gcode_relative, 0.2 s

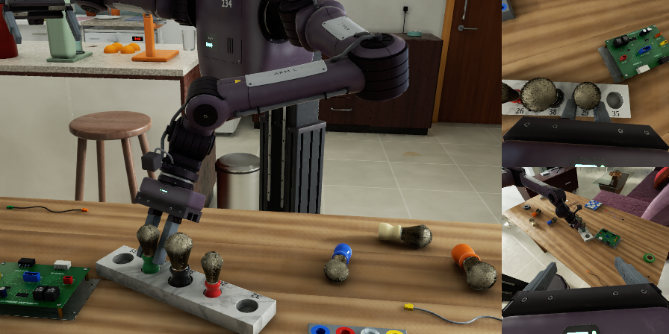R 505 -108 367, 6 78 -62, 100 -6 2, 110. L 524 336 53, 52 16 -84, 30 -95 0, 26. Base. Camera 860 1016 504, -58 -72 -37, -78 63 1

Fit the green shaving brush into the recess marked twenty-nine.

T2 G91 G1 X0.4 Y-0.5 Z-5.3 A0.0 B0.0 C0.0 S0.2
